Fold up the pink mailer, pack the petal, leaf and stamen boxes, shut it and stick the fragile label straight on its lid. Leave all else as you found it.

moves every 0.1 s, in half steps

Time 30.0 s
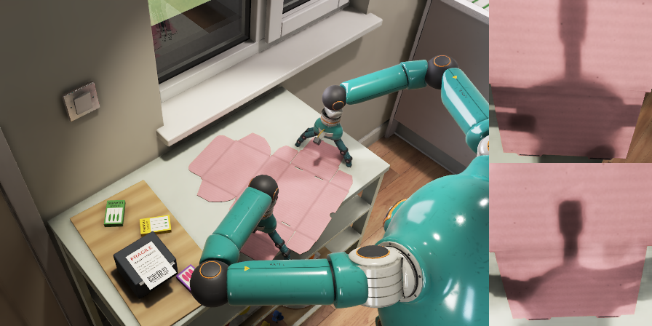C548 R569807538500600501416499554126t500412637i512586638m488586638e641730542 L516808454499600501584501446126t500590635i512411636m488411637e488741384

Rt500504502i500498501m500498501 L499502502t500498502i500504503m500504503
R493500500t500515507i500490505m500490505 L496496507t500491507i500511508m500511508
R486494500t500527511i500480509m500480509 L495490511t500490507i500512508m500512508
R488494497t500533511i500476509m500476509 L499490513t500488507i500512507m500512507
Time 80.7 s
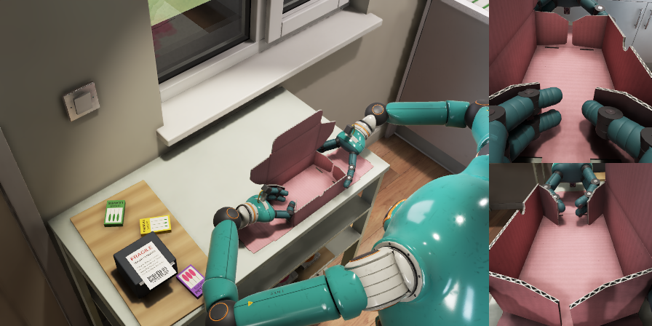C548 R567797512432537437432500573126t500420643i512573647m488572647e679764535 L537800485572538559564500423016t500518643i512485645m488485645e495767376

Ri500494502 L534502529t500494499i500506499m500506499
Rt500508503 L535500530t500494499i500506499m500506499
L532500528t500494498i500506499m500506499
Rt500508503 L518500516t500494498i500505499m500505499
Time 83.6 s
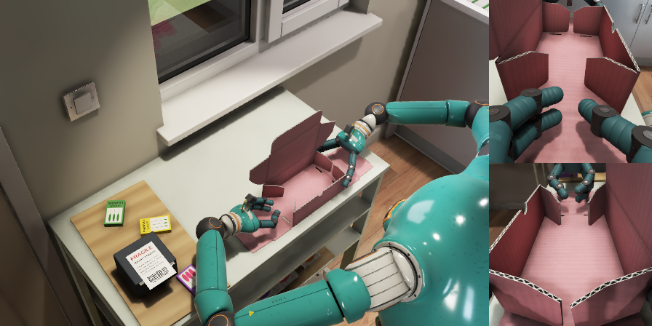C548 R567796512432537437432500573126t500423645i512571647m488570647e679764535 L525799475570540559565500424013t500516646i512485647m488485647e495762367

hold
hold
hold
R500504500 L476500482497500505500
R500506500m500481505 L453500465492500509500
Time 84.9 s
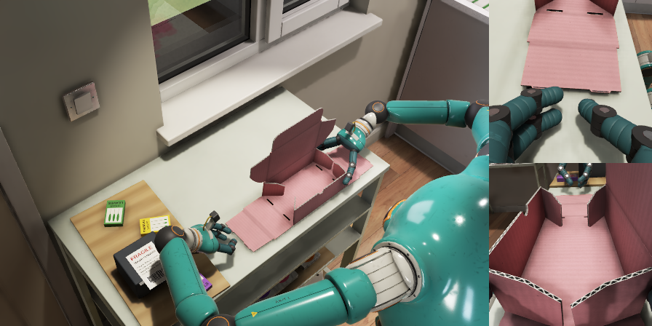C548 R568794512432534435431500573126t500424645i512571647m488570647e680764535 L494800451556567549565500424013t500516646i512485647m488485647e493744357

R506436506489500514500 L500502500
R506438506489500514500
R502462504t500526507m500480505
hold
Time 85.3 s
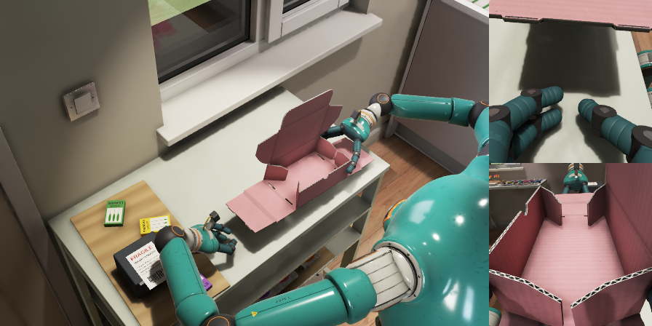C548 R568783513430525434431499573126t500424645i512571647m488570647e682764534 L494800451556567549565500424013t500516646i512485647m488485647e493745357

R500500500499500502500
R500500500 L500500500
L503500502t500503500i500497500m500497500
L517502511504500493500
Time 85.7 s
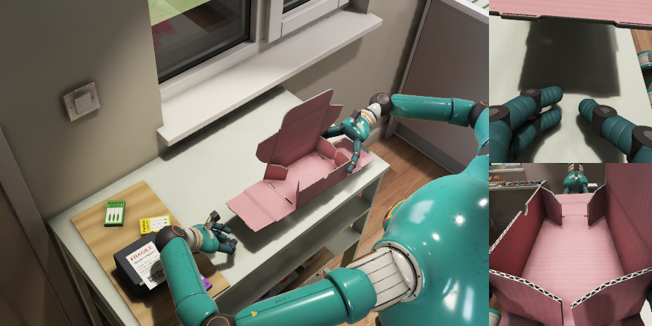C548 R568783513429524433431499573126t500424645i512571647m488570647e682764534 L495800452557566549565500424016t500517646i512484647m488484647e493745357

L531504522509500489500
L535506530511500486500
L536504533511500486500i500499500
L535506534511500486500
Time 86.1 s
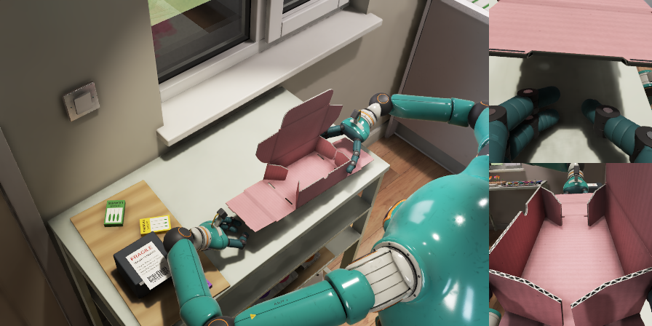C548 R568783513429524433431499573126t500424645i512571647m488570647e682764534 L503800459563556554565500424019t500519646i512482647m488482647e494751359

R500506500 L533504531513502487500
R497530498503500495500e494496501 L520502517e501514510
R496554495509500489500 L506502506
R495564497511500486500
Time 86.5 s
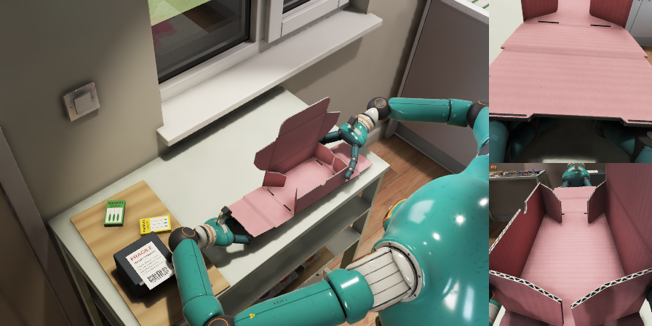C548 R568791513431531435431499573126t500424645i512571647m488570647e681764535 L507801462566550556565500424019t500519646i512482647m488482647e494755361

R496564495511500486500 L502502501
R498538496 L504496500509506508500
Rt500525507i500482505 L508492503520514517500
R502508501501500498500 L509490504522518521500
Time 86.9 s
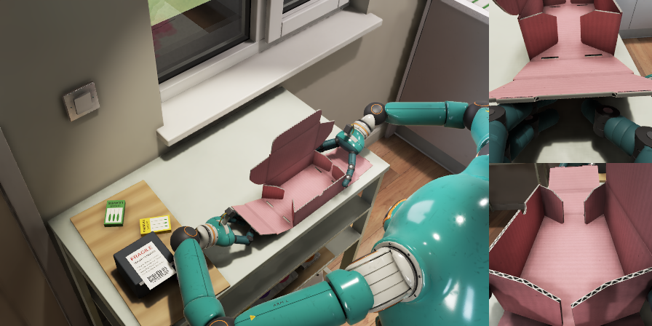C548 R567797512433537436431500572126t500423644i512571647m488570647e679765535 L508800463565551556559513420020t500519646i512481647m488482647e494755360

L511490505522520521500
L511492505522520521500
L511492505522518521500
L511490505522518521500i500501499
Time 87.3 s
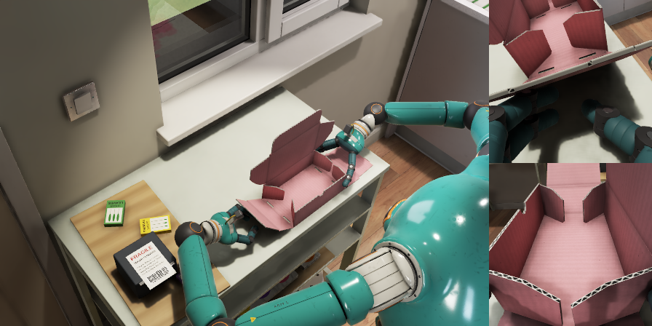C548 R567797512433537436431500572126t500423644i512571647m488570647e678765535 L510798463565552555543535417020t500519646i512481647m488482647e495756360

L510488506522518521500
L513486509520520520500
L514486511520520520500i500501500
L516484512520520520500e496494507
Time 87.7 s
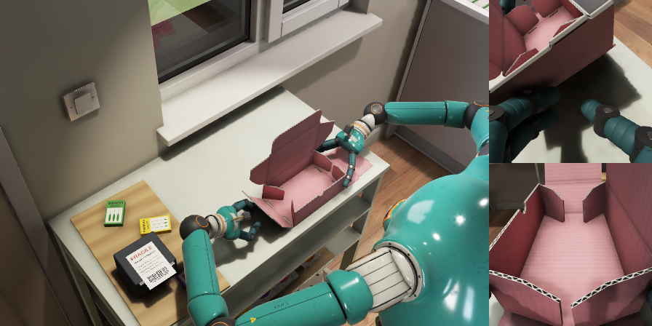C548 R567797512433537436431500572126t500423644i512571647m488570647e678765535 L513795465564554554523554419019t500519646i512483646m488482647e495757361

L516482512519520522500
L516482512519520522500i500499501
L516484512520520520500
L515486514520520520500
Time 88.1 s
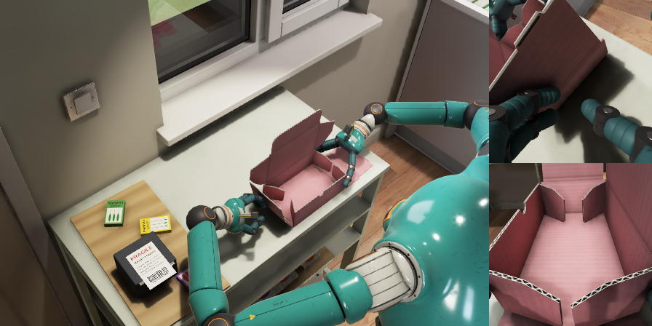C548 R567797512433537436431500572126t500423644i512571647m488570647e679765535 L516791468563557553501567426019t500519646i512483647m488482647e494756363

L515488514519520522500i500499500
L515490514519520522500
L515490514516520522500i500498500
L515492514516522522500
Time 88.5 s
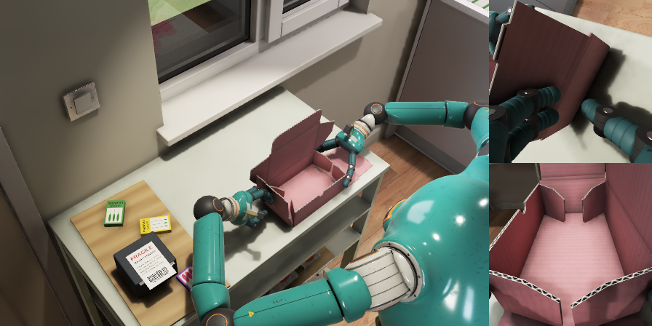C548 R567797512433537436431500572126t500423644i512571647m488570647e679765535 L519789471561561551478575438019t500519646i512483646m488482647e493757366

L515494514516522522500
L516494515516520522500
L516494515516520522500
L515494517509518523500
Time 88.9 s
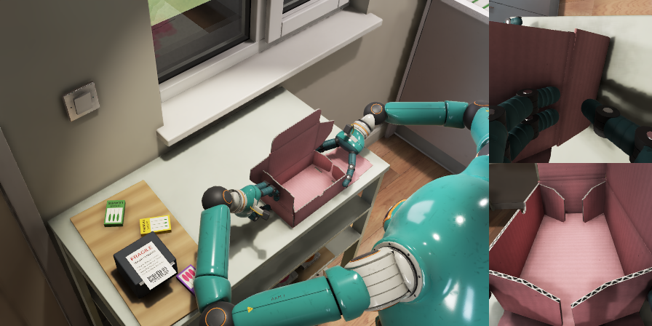C548 R567797512433537436431500572126t500423644i512571647m488570647e679765535 L523788474558565549456576452019t500519646i512483646m488482647e493758370

L518494516501514524500i500498501
L521496518491508525500
L521496518482504524500
L514498511486500515500e492476535
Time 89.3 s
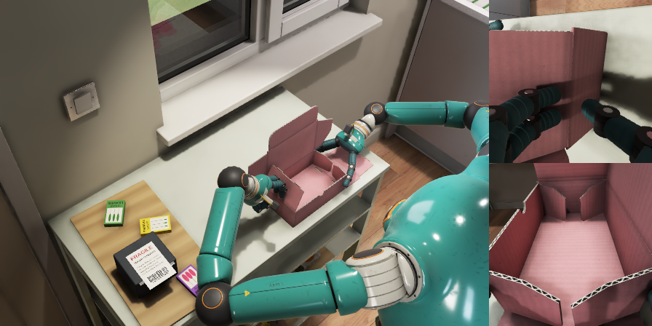C548 R567798513433537436431500572126t500422644i512572647m488570647e679765535 L526786478548578540440562450017t500519646i512484646m488485646e490754379

Lm500497501
Li500495502
Li500494502m500495502
Rt500519506i500486504m500485504
R497500498t500506503i500495502m500495502 Li500494502m500494502
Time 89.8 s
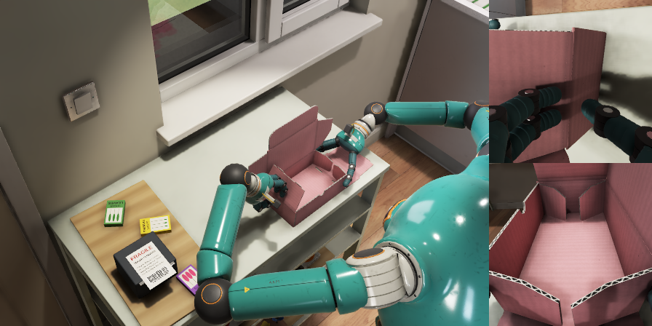C548 R567798513433537436431500572126t500422644i512572647m488570647e679765535 L526786477547579540440562449017t500519646i512484646m488484646e490752380

R497498498t500499500i500501500m500501500 L505504503499500502500i500494502
Rt500499500i500502500m500502500 L512506508492500509500i500493502
R498498496t500499499i500503499m500503499 L520510513485500516500m500494502
Rt500498499i500503499m500504499 L520514513480500520500
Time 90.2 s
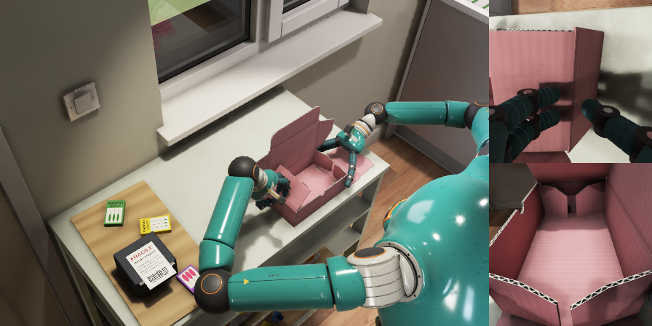C548 R568798513433537436431500573126t500417641i512576645m488574647e679765535 L529787479540585534435552445019t500519646i512482646m488483646e490751385

Rt500500499i500504498m500506497 L515516510479498522500m500494502
Rt500502500i500503498m500506496 L510516506480498523500m500494502
Rt500504501i500502499m500504497 L507518504482500521500m500493502
Rm500502499 L505518503487500513500
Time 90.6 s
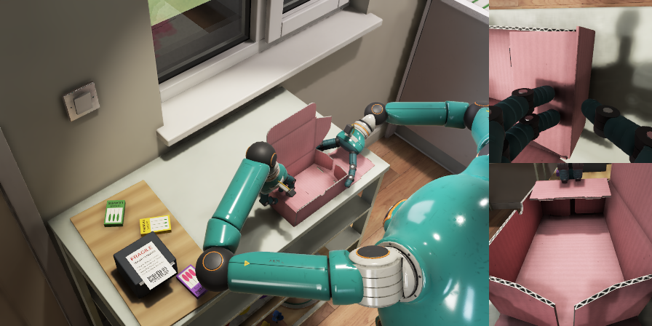C548 R567798513433537436431500573126t500418641i512582642m488580643e679765535 L530789480525594523428534439022t500519646i512477648m488482646e490748396

Rt500503502i500498501 Li500503499
Rt500503502 Li500504499
Rt500504502i500495502m500498501 Li500505499
Rt500507504i500492504m500495502 Li500505499m500503499
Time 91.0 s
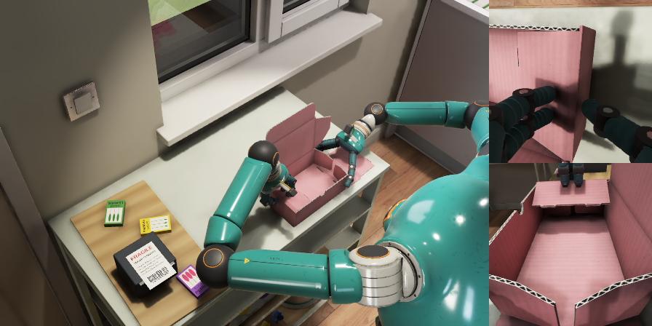C548 R567797512433537436431500572126t500418641i512581642m488579644e679765535 L530790480525594522428533439024t500519646i512479647m488477648e490748398

Rt500511505i500490504m500492503 Lm500505499
R499498502t500511505i500490504m500492503 Li500505499
Rt500507503i500495502m500496501
Rm500498501 Li500504500
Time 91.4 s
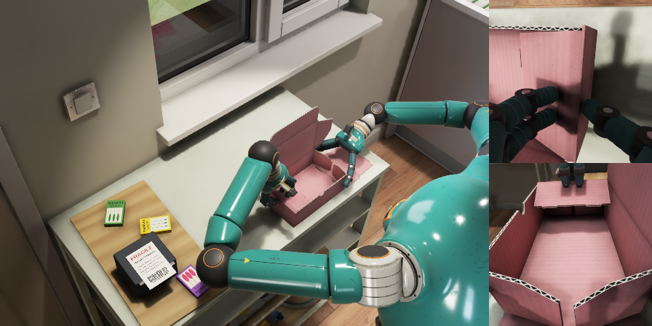C548 R567797512433537436431500572126t500422643i512576645m488574646e679765535 L530790480525594522428533439021t500519646i512481646m488480647e490748398

Rt500504502i500498502m500500501 Lm500502500
Rt500503501i500499501m500501500 Li500504500m500503499
Rt500502501i500499501
Rt500502501 L499512497494500506500m500502499
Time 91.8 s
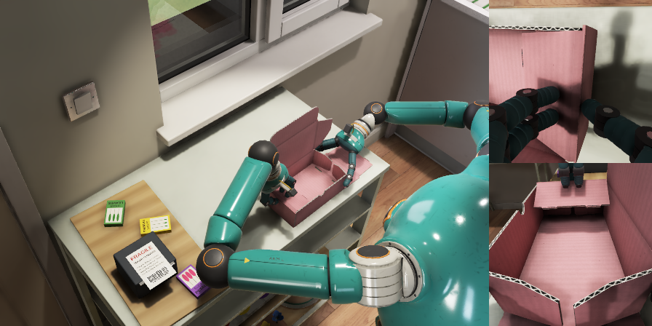C548 R567797513433537436431500572126t500420643i512578645m488575646e678765535 L530790480524595522428532439020t500519646i512482647m488482647e490748398

R500500500t500501501i500499500m500501500 L500520496486498515500
R500500500t500502501m500502499 L500526496480498520500
L499526497479498522500m500500501
L499522497484498518500m500499501
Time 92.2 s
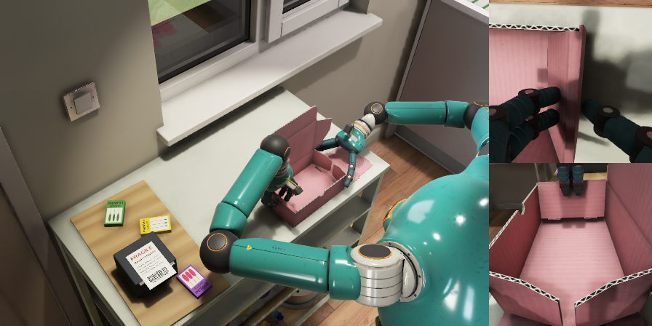C548 R567797512433537436431500572126t500420643i512579644m488577645e679765535 L530793480510599510425514435018t500519646i512484646m488482646e492746406

Rt500502501i500498501
L498508496496500502500i500500501
hold
Li500499501
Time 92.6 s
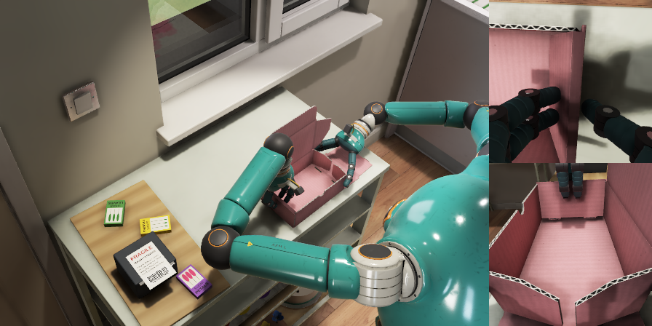C548 R567797512433537436431500572126t500420643i512579644m488577645e679765535 L530794480508599508425511435018t500519646i512484646m488482647e492746409

L500500500500500500500
Li500499500
Li500499500
Li500499500
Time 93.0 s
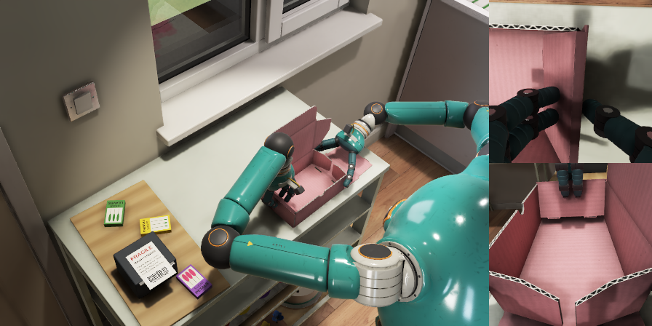C548 R567797512433537436431500572126t500420643i512579644m488577645e679765535 L531793480508599508425511435019t500519646i512483646m488482647e492746409

L500500500500500500500
hold
hold
Li500499500
Lt500501499i500498500m500499499
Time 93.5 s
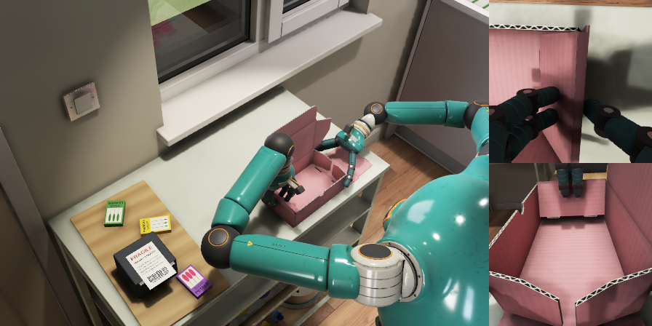C548 R567797512433537436431500572126t500420643i512579644m488577645e679765535 L531793480508599508424511436020t500519646i512482646m488482647e492746409

Lt500507499i500492500m500494499
Li500491501m500493500
Lt500504500i500491501m500493500
hold
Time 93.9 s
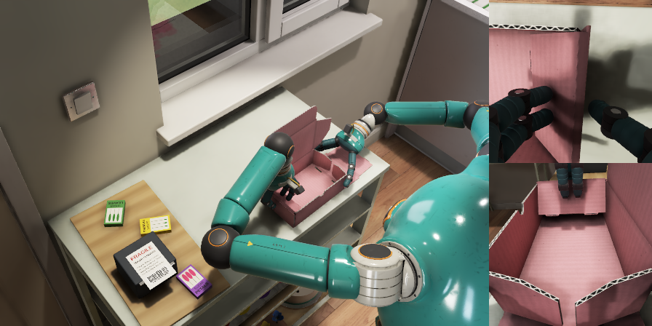C548 R567797512433537436431500572126t500420643i512579644m488577645e679765535 L531793480508599508425511435033t500525645i512475647m488476646e492746409

L502514501491498506500
L503530502483498515500
L507534504482500521500i500500501m500499501
L507532504480500523500i500501500
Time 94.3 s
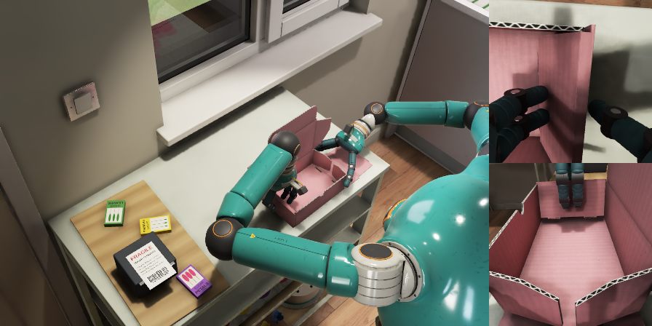C548 R567797513433537436431500572126t500420643i512579644m488577645e679765535 L531798480498600498425498434035t500525645i512472647m488473646e495747416

L505520503486500517500i500503500m500500501
Li500503499m500502500
L500502500i500503499m500502500
Li500503499m500502500
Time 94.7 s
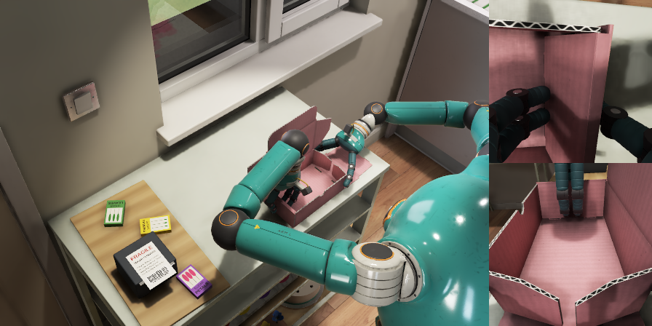C548 R567797512433537436431500572126t500420643i512579644m488577645e679765535 L532800481491599492425488435034t500525645i512474647m488474647e497747421

Li500503500m500502500
Lt500499500i500501500m500501500
Lt500495500i500499500m500499500
hold
Lt500496500
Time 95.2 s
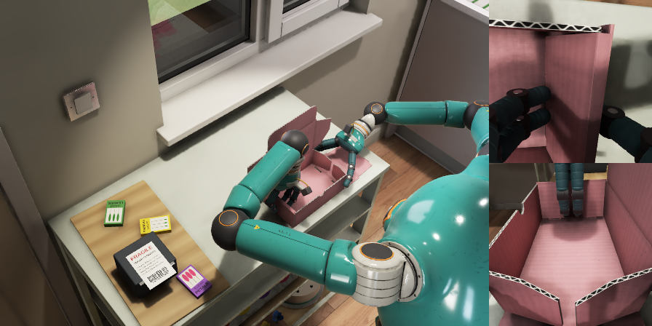C548 R567797512433537436431500572126t500420643i512579644m488577645e679765535 L531800481491599492425488435030t500522645i512474646m488474647e497747421

Lt500496500
Lt500496500
Lt500496500
Lt500493498i500506499m500507499
Lt500481491i500516495m500517495
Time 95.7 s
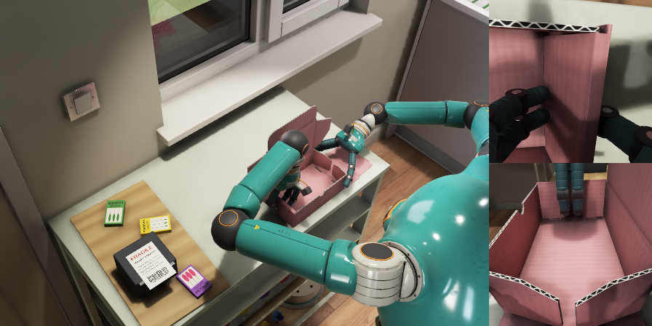C548 R567797513433537436431500572126t500420643i512579644m488577645e679765535 L531800481491599492425488435026t500517646i512474646m488474647e497747421

Lt500471484i500525491m500526491
Lt500473484i500522492m500523491
L502498501504500493500t500475485i500518493m500519492
L502498501510500488500t500477486i500515495m500515494
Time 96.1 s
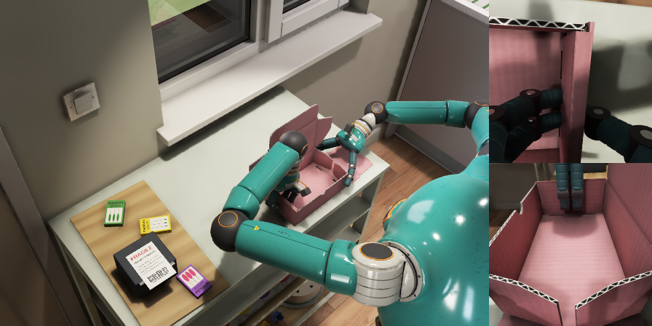C548 R568797513433537436431500572126t500419642i512579644m488577645e679764535 L531801480492599493425490434004t500508641i512487643m488487643e497747420

L501498498515500484500t500477487
L499498497516500482500m500516494
L498498499514500483500
L498500499514500483500i500517493m500517493
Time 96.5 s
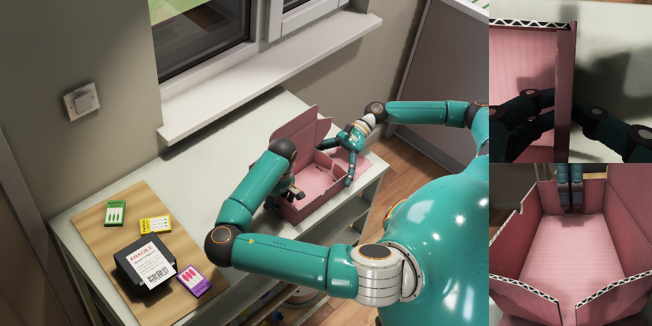C548 R567797513433537436431500572126t500419642i512579644m488577645e679765535 L530801480504600503425505434003t500506641i512486644m488486644e494749411

L498500499516500482500
L499498497516500482500t500480488i500518492m500518492
L498498496515500484500
L497500498515500484500
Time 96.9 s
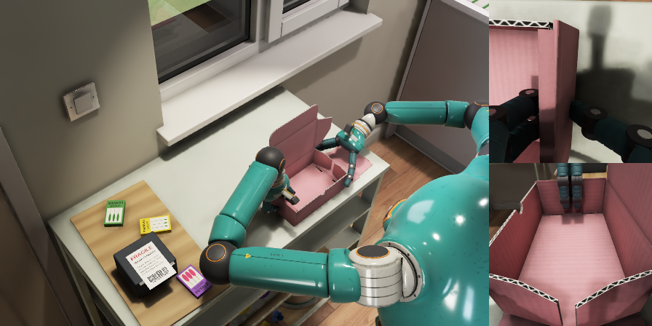C548 R567797513433537436431500572126t500419642i512579644m488577645e679765535 L530801479517597515427523435003t500505641i512485645m488485645e491751401

L497500498514500483500t500481489i500519491m500519491
L497500498514500483500
L498500499510500488500
Lt500482490i500520490m500521490
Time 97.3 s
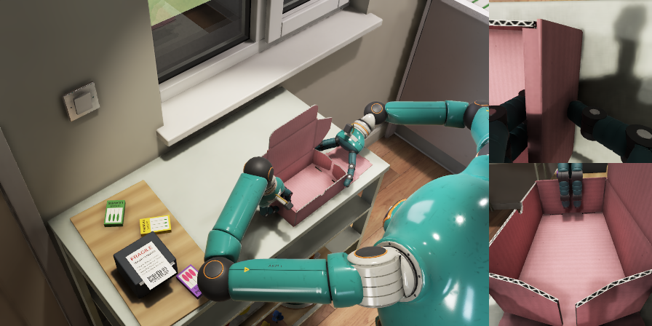C548 R567797513433537436431500572126t500419642i512579644m488577645e679765535 L529801479528593524430537438002t500504640i512485645m488485645e491754393

hold
L500500500
hold
Lt500483491i500521490m500521489
Lt500485492i500519491m500519490
Rt500506503i500496502m500497501 Lt500493497i500509497m500509497
Rt500511504i500493503m500494502 Lt500501500i500499500m500499500
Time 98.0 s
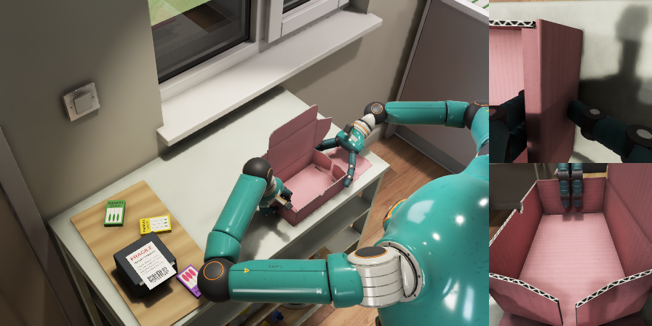C548 R567797513433537436431500572126t500420643i512579644m488577645e679765535 L529801479528593524430537438003t500505641i512485645m488485646e491754393

Rt500515506i500489505m500491504 Lt500502500i500498500m500498500
Rt500510504i500492504m500494503 Lt500503500i500497500m500497500
Rt500506503m500496502 Lt500503500i500497500m500497500
Rt500504502i500495502m500497501 Lt500514502i500490500m500490500
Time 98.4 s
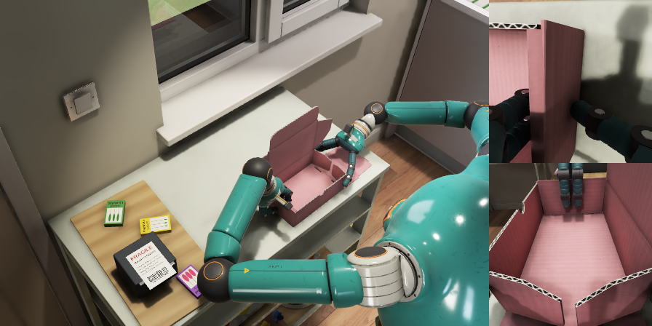C548 R567797513433537436431500572126t500423644i512578645m488574646e679765535 L529801479528593524430537438011t500509641i512480646m488480646e491754393

Rt500503502i500496502m500498501 Lt500521504i500488500m500488500
Rt500503501 Lt500521504i500488500m500488500
Rt500503501i500498501m500499500 Lt500511502i500491499m500492499
Rt500503501m500499500 Lt500503501i500495500
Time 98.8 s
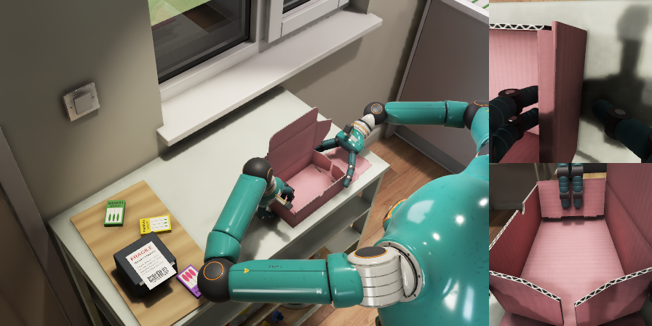C548 R567797512433537436431500572126t500421643i512578645m488574646e679765535 L529801479528593524430537438046t500530645i512467646m488467646e491754393

Rm500500501
Rt500502501m500501500 Li500502500m500501500
Li500504500m500502500
Li500505500m500504501
